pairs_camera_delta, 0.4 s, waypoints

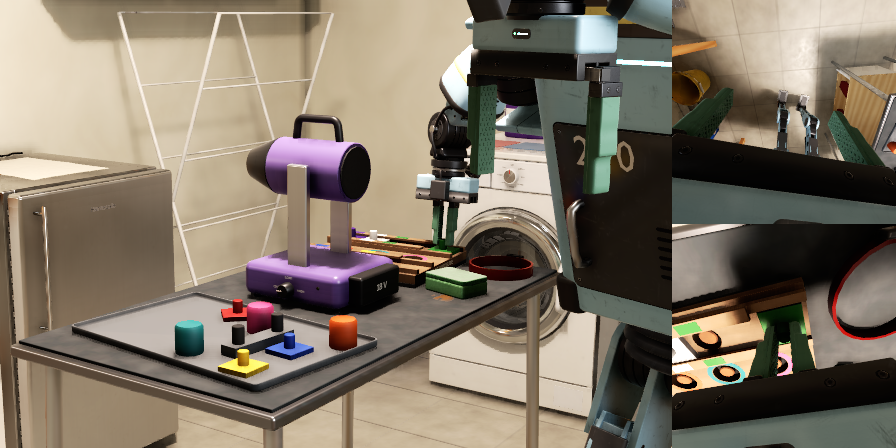R 207 28 2028, -6 99 10, 86 10 -50, 15. L 161 -45 847, -1 98 20, -61 -16 78, 110. Base. Camera 483, 0 -98 -20

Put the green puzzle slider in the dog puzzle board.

R: position x=-1 y=+1 z=+0 rotation rx=+0.1 ry=+0.0 rz=+0.0 grip=+15 | L: position x=+0 y=+0 z=+0 | base forward=+0 left=+0 turn_left=+0.0
